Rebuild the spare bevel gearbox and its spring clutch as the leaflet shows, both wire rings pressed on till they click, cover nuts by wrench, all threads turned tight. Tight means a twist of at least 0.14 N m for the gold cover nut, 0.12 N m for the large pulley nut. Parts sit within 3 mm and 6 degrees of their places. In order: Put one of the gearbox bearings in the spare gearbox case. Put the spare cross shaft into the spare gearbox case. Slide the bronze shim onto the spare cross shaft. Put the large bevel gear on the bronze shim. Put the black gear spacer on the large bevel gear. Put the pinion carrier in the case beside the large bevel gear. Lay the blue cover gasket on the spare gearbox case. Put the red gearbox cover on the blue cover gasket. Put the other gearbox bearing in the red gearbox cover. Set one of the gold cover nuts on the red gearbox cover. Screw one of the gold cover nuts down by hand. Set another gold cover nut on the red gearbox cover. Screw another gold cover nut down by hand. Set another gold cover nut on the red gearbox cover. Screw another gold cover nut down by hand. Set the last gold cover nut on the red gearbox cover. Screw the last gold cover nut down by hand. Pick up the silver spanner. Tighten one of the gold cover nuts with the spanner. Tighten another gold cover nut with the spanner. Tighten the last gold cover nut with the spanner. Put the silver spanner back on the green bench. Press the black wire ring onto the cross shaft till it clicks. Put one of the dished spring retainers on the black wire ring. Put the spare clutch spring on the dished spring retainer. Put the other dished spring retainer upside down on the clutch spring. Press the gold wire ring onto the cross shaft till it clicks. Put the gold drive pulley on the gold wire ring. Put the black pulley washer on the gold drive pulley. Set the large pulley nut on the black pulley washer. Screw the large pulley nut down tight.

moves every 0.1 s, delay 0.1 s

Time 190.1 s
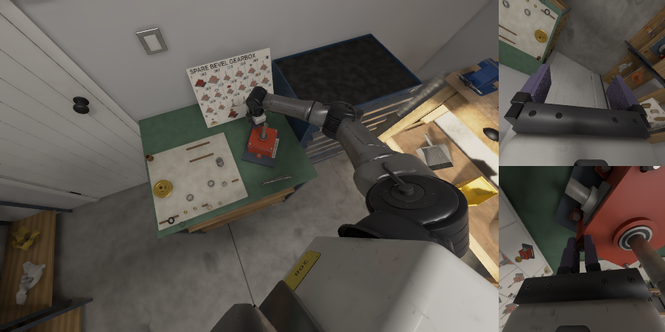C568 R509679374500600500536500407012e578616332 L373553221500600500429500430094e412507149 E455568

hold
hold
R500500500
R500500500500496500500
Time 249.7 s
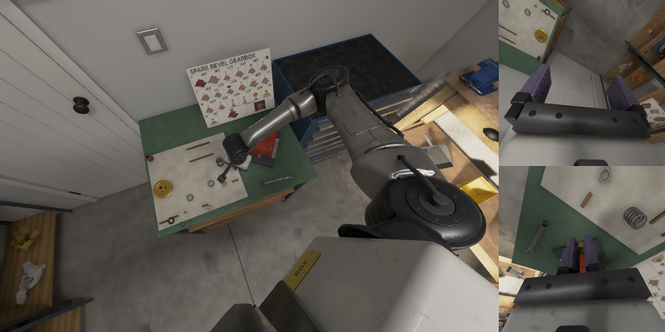C568 R495669317500600500404500529012e565591344 L373553221500600500429500430094e411507149 E455568

R543490533500468500500
R543492533500468499500
R544492533500468499500e546480495
R543493533500469500500e543480493
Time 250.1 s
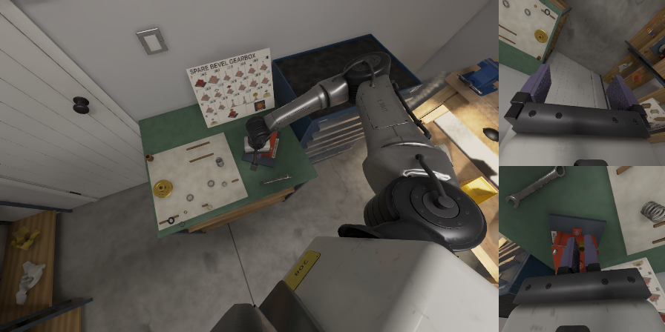C568 R513665330500600500401500483012e585583343 L373553221500600500429500430094e411507149 E455568

R539495530500471500500
R533499525500475500500
R521508516500484499500
R510515507500493499500
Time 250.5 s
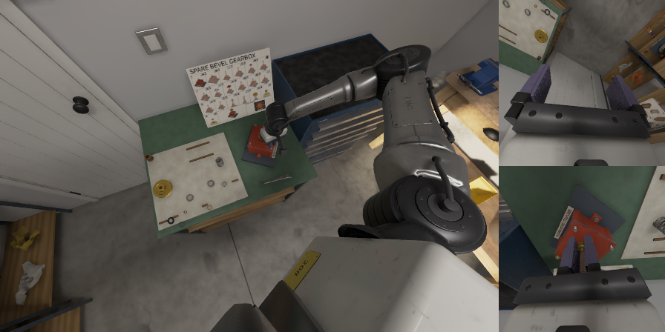C568 R527665340500600500413500451012e598578339 L373553221500600500429500430094e412507149 E455568

R502513502
R501505500501499500500
hold
R500500500
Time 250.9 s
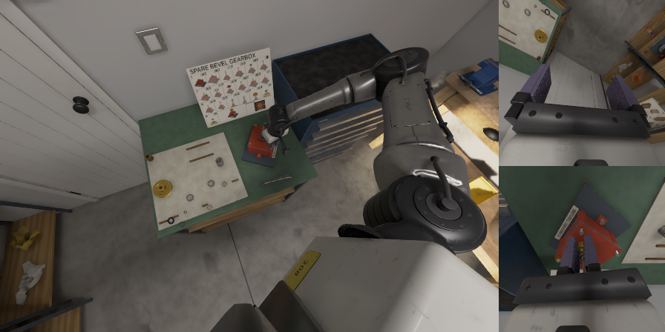C568 R528668341500600500414501449012e597579340 L373553221500600500429500430094e412507149 E455568

hold
hold
hold
R500507500
R500514500
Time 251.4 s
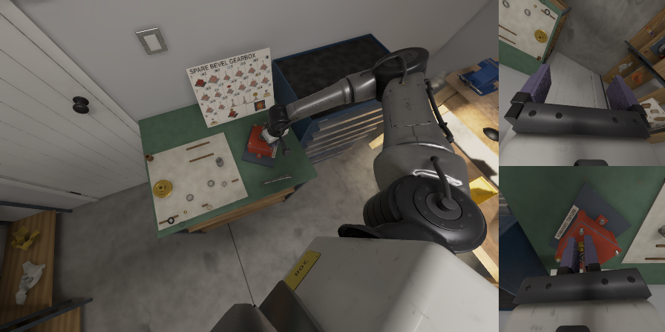C568 R528669341500600500414501449012e597580340 L373553221500600500429500430094e412507149 E455568

R500517499
R500515500
R500512500
R500509500
